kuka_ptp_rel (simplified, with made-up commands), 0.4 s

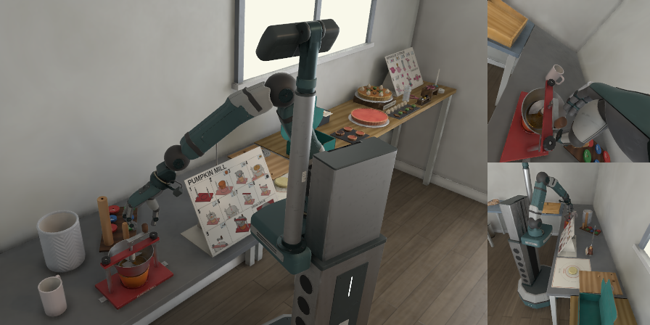R joints -71 16 112 15 0, 224 523 201, 0 0 -100, 33 95 0, 40, tips 15 19 124, 24 75 125, 6 74 125. Torso joints 569. Base. Camera -878 866 1039, 74 -47 -48, -53 -85 2

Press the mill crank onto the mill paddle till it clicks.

PTP_REL {A1 0.14, A2 -8.03, A3 3.22, A4 4.82, A5 -0.11}
